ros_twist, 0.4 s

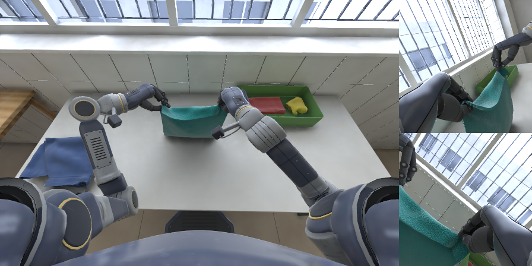R 478 -81 1082, 53 16 -83, 80 23 55, 0, tips 12 46 122, 21 48 125, 2 50 126, -13 47 121, -27 49 109. L 473 123 1083, 20 -58 -79, -66 52 -55, 0, tips 16 -37 125, 21 -49 125, 2 -48 126, -13 -47 122, -27 -49 109. Base. Head 0 58. Camera 102 0 1488, 53 0 -85, 0 -100 0

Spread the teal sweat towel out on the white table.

right_twist: {linear: {x: -0.099, y: -0.002, z: -0.090}, angular: {x: -0.05, y: 0.16, z: 0.00}}
right_gripper: {position: 0.000}
right_thumb: {thumb_x: 0.000, thumb_y: 0.000, thumb_z: 0.000}
right_index: {index_x: 0.000, index_y: 0.000, index_z: 0.000}
right_middle: {middle_x: 0.000, middle_y: 0.000, middle_z: 0.000}
right_ring: {ring_x: 0.000, ring_y: 0.000, ring_z: 0.000}
right_little: {little_x: 0.000, little_y: 0.000, little_z: 0.000}
left_twist: {linear: {x: -0.097, y: -0.002, z: -0.090}, angular: {x: 0.09, y: 0.13, z: 0.00}}
left_gripper: {position: 0.000}
left_thumb: {thumb_x: 0.000, thumb_y: 0.000, thumb_z: 0.000}
left_index: {index_x: 0.000, index_y: 0.000, index_z: 0.000}
left_middle: {middle_x: 0.000, middle_y: 0.000, middle_z: 0.000}
left_ring: {ring_x: 0.000, ring_y: 0.000, ring_z: 0.000}
left_little: {little_x: 0.000, little_y: 0.000, little_z: 0.000}
cmd_vel: {linear: {x: 0.000, y: 0.000}, angular: {z: 0.000}}
head: {pan: 0.00, tilt: 0.00}
